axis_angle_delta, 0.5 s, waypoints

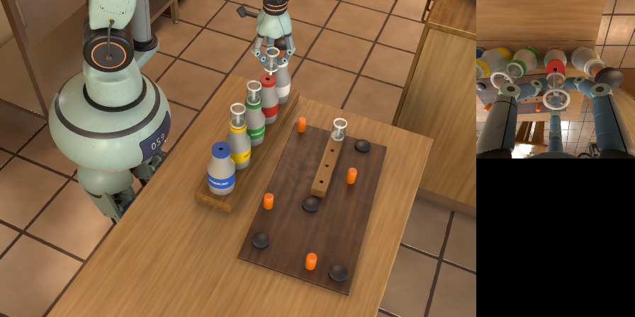R 326 240 262, 0 1 -100, 50 87 1, 31, tips 0 -23 146, 21 12 146, -21 12 146. Base. Camera 725 -801 1145, -28 59 -76, 90 44 1

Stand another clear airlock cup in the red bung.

position: -0.6 -0.1 -2.0; gripper: 1.7; thumb: 0.0 1.0 -0.4; index: -1.2 -0.7 -0.5; middle: 1.2 -0.8 -0.6
base: 0.0 0.0 0.0
